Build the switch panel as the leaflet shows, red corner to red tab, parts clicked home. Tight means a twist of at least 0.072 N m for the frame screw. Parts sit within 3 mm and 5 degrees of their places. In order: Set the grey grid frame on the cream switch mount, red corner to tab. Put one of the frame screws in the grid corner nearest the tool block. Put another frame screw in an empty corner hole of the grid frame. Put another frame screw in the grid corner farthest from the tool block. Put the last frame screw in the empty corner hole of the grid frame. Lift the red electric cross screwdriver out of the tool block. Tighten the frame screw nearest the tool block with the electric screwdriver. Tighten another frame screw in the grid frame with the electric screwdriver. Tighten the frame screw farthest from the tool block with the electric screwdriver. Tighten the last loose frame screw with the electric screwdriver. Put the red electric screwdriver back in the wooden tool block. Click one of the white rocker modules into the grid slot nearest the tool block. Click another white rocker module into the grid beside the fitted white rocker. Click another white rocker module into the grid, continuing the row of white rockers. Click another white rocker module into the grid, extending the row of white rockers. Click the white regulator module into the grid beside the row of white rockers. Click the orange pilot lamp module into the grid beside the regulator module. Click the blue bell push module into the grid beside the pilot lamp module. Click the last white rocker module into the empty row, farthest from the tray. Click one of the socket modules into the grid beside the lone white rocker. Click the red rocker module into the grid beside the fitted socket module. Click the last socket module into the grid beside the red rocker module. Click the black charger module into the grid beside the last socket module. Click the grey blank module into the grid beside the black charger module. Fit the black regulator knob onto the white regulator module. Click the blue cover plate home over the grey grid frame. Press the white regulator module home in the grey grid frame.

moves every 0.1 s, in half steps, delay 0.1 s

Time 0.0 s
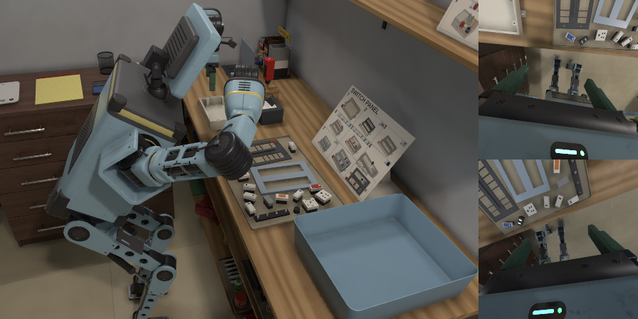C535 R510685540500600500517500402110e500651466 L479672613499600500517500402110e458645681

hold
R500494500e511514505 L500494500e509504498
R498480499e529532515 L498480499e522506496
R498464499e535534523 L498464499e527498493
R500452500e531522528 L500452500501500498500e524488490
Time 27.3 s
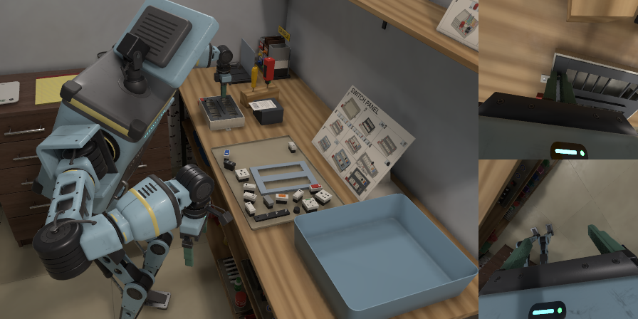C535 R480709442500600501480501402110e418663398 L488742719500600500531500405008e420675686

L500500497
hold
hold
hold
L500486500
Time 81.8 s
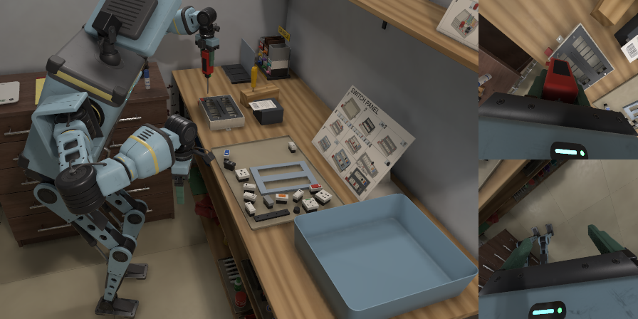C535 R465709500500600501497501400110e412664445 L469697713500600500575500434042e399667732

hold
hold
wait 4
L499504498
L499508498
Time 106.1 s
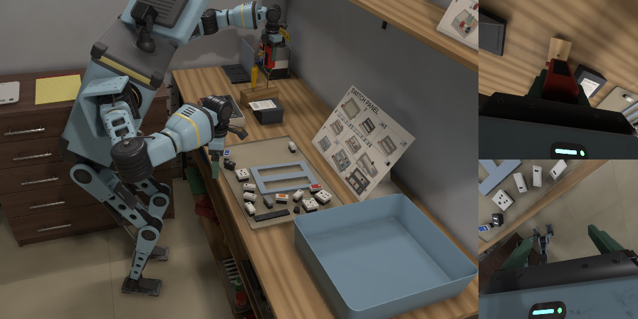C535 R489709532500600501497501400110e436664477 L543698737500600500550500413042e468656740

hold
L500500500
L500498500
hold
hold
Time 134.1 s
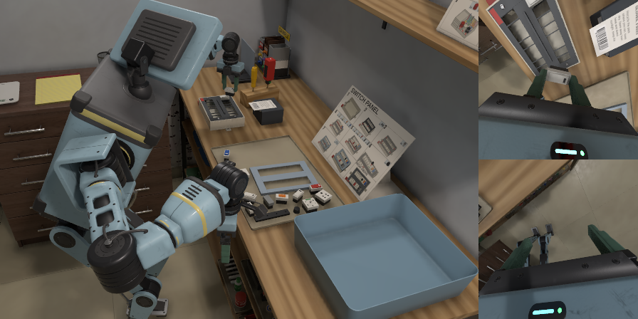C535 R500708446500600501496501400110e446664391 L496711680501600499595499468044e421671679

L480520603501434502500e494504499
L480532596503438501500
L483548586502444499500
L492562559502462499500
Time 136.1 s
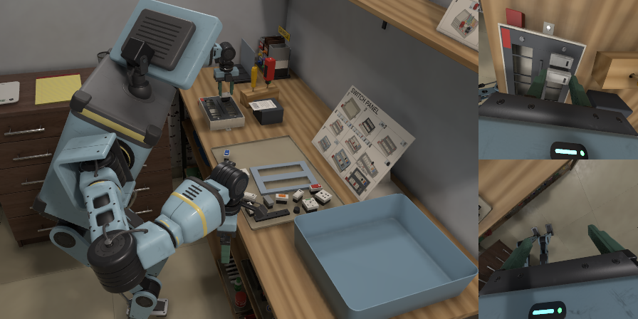C535 R500709446500600501496501400110e446664391 L491734708500600500595500530044e421671679

L500520500
L500518500
L500514500
L500510500
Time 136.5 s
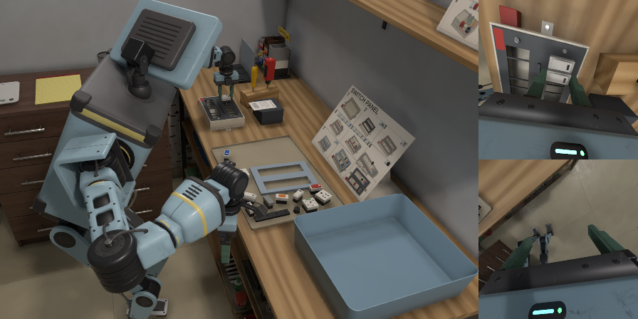C535 R500709446500600501496501400110e446664391 L491738708500600500595500530044e421672679

L500506500
hold
hold
L500516500
L500526500
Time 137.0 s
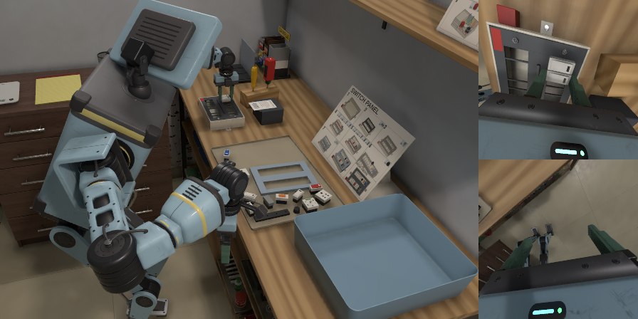C535 R500709446500600501496501400110e446664391 L492739708501600500595500530044e422672679

L500526500501500502500
L499524498
L499512498
L499500498
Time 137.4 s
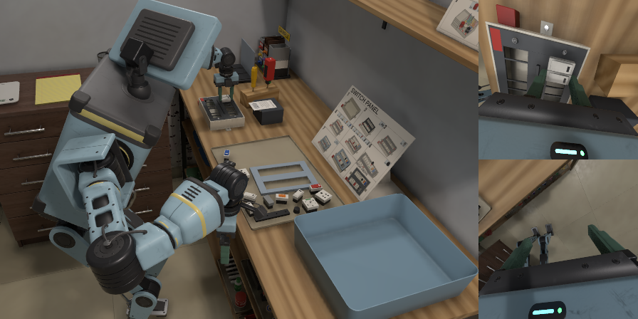C535 R499709446500600501496501400110e446664391 L492740708501600500595499530044e422671679

L499496498
hold
hold
L502498499
hold
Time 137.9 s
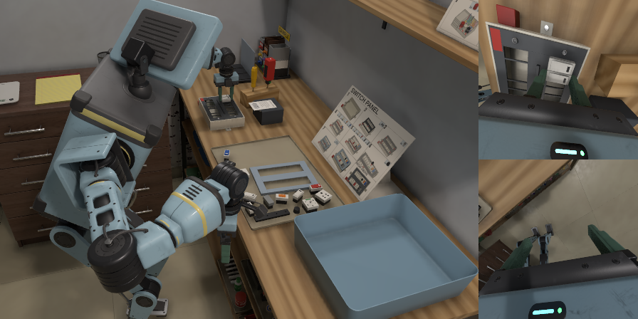C535 R500709446500600501496501400110e446664391 L492740708500600500595500530044e422671679

hold
L499498498500500500510
L499498498500500500507
L500500500
hold
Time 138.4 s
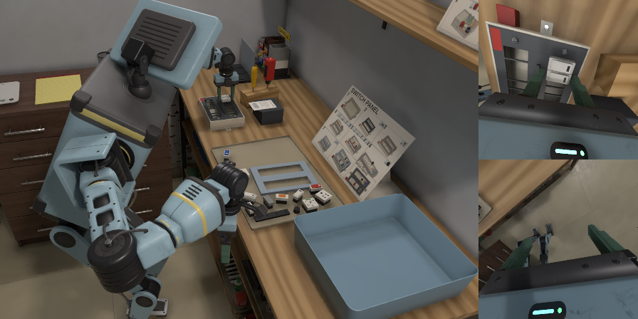C535 R500709446500600501496501400110e446664391 L492740708501600500595499530051e422671679

hold
hold
hold
L500488500
L502474499
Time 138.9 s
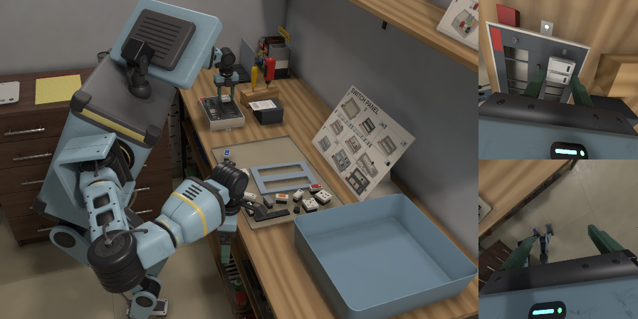C535 R500709446500600501496501400110e446664391 L492739708500600500595500530051e422671679

L503458493
L507450481500504500503
L521454452500514500500
Re502500499 L536466425500526500500e510506500
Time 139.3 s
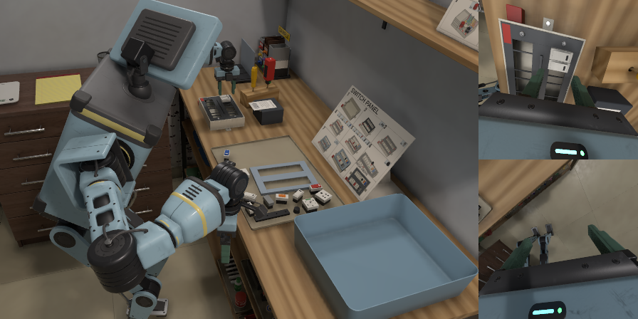C535 R500709446500600501496501400110e446664391 L493730705501600500596499528054e421671679

L546480404501540502500
L550492391501550502500
L552498385498552501500
L552502385498552501500
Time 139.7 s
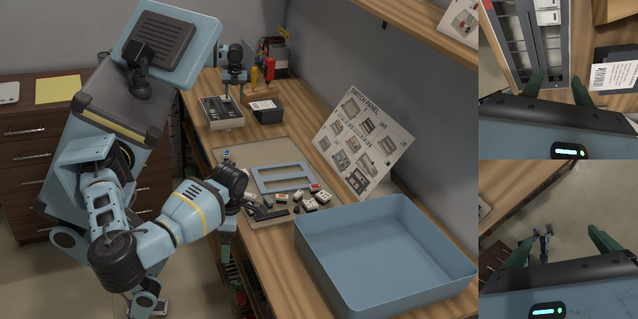C535 R500709446500600501496501400110e446664391 L503726683500600501600500496054e425671679

L552502385498554501500
L552502385499554498500e568494493
L554502384499554498500e574490488
L552504385500554500500e581490481
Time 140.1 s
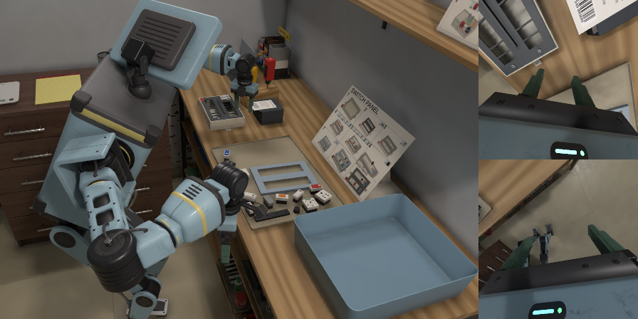C535 R500708446500600501496501400110e446663391 L514726657501600501590500456054e438671677

L552504385498554501500
L552500385498552501500
L551502383500552500500
L552502385499554498500
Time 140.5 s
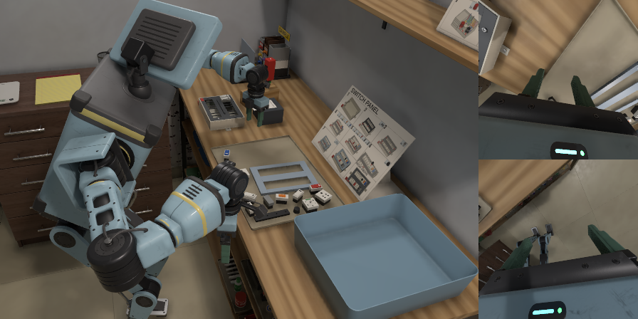C535 R500709446499600501496501400110e446663391 L525727631500600501564501424054e456670671

L552504385498554501500e590494444
L551504386500554500500e590492434
L551502386500554500500e584496428
L550502384500552500500e580502422
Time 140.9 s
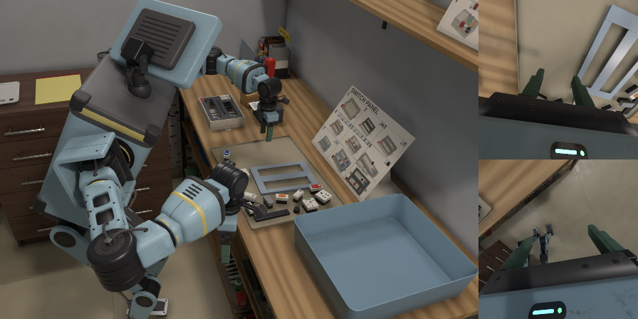C535 R500709446500600501496501400110e446663391 L536727606500600501528501404054e476669658

L551502383499552498500e574502416
L552502385499554498500e570502407
L551502386500554500500e562502400
L550502384500554500500e555504393
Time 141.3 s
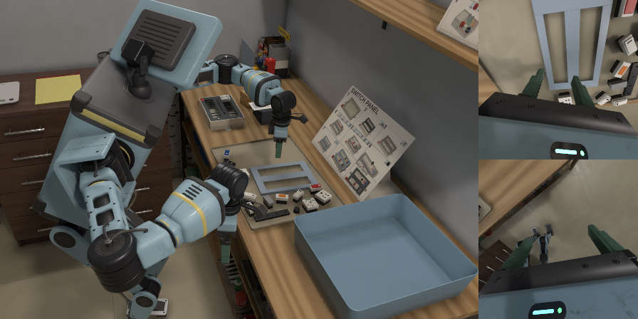C535 R500709446500600501496501400110e446664391 L547728580500600500487500401054e493669639

L551506386500552500500e548506383
L550508389499552498500
L547518395499546498500
L542532409502536499500
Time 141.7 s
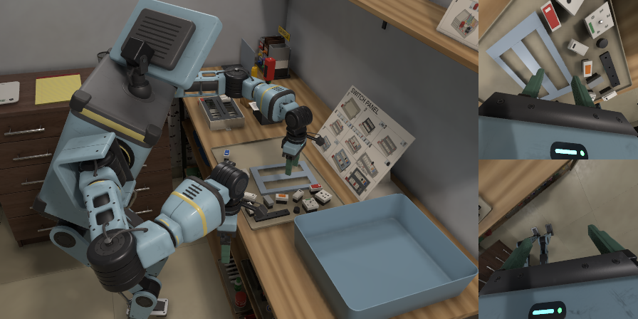C535 R500709446500600501496501400110e446663391 L558729555500600500449500414054e503670613

L529544439502522499500
L516550467499508498500
L508544490499502498500
L502532499
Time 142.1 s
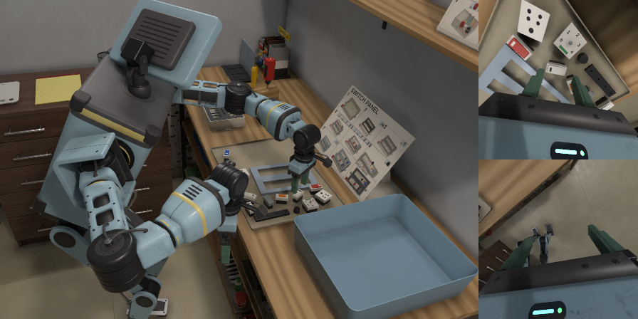C535 R500709446499600501496501400110e446663391 L563739543499600500437500422054e505676593

L501516502
hold
hold
hold
L500500500
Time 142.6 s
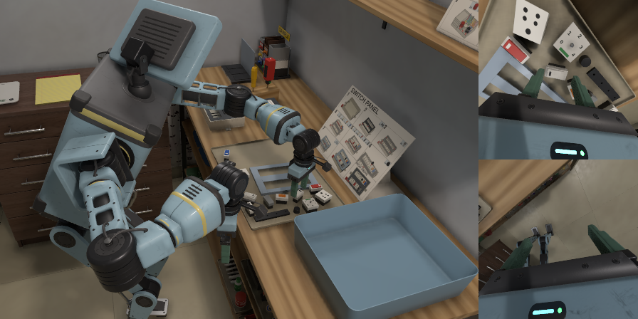C535 R500709446500600501496501400110e446663391 L563742543500600500437500422054e505679592

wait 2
L502500503
L504502507
L503516505
L501528502
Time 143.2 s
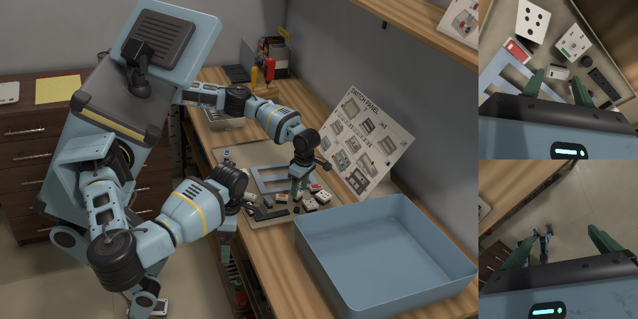C535 R500709446500600501496501400110e446663391 L564742544500600500437500422054e505679592

L500526500
L501514502499498498500
hold
L500502500500500500500
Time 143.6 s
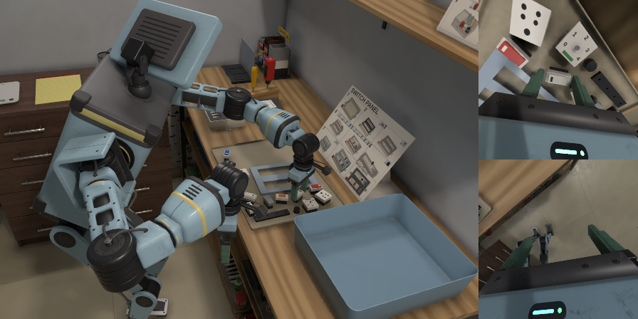C535 R500709446500600501496501400110e446663391 L564747544500600500438500422054e505682592

hold
L500500500500500500460
L500498500500500500460
L500498500500500500460
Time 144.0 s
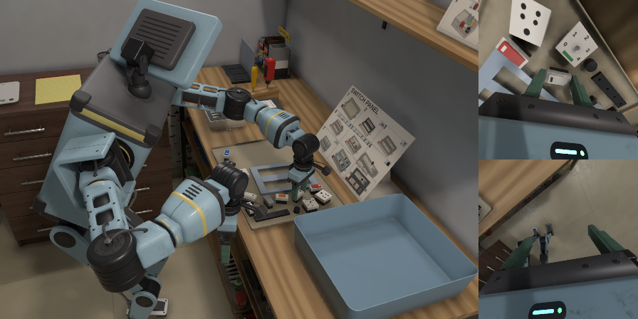C535 R500709446500600501496501400110e446663391 L564747544500600500438500422044e505682592

L500500500500500500490
L500500500500500500490
L500500500500500500490
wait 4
L500488500e502486503
L500472500
L501450502
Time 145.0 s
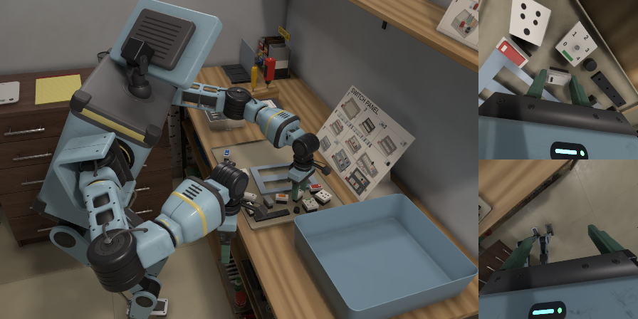C535 R500709446499600501496501400110e446663391 L564746544500600500438500422044e505681592

L498436504
L492436517
L483444538500502500500
L469454569500506500500e493470589
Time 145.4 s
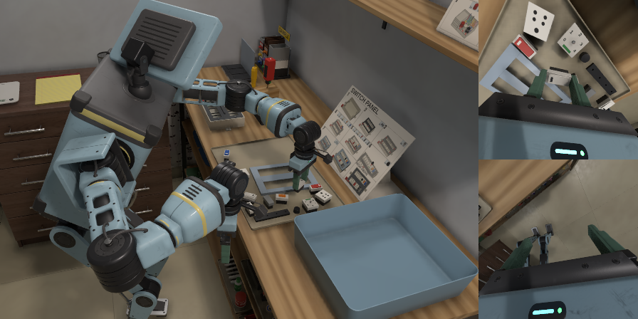C535 R500709446500600501496501400110e446663391 L563734545501600500437500422044e505674596

L457466594500510500500e479474618
L449478610499512503500e467484626
L446488616499512503500e456492624
L447492618501512502500e449494614
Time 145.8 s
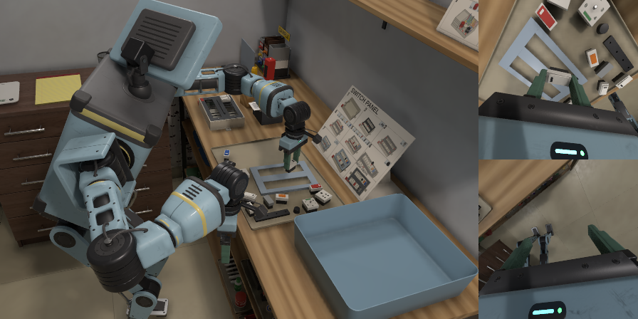C535 R500709446499600501496501400110e446663391 L555726564501600500432500426044e502669620

L446494616501514502500e443496604
L446494616501514502500e433498601
L447494618501514502500e427500593
L447496618501512502500e422500584
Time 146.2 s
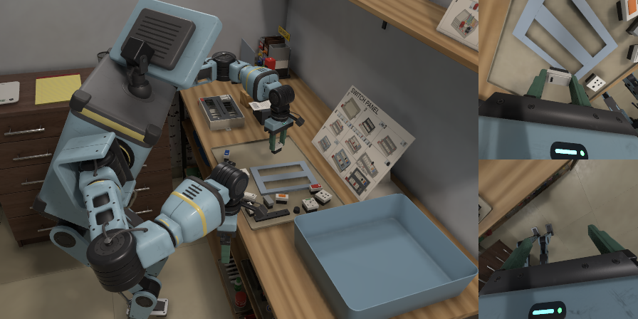C535 R500709446500600501496501400110e446663391 L543724590501600500425500433044e489668645

L447492618500512500500
L446494616501514502500
L446494616501514502500
L446494616501512502500
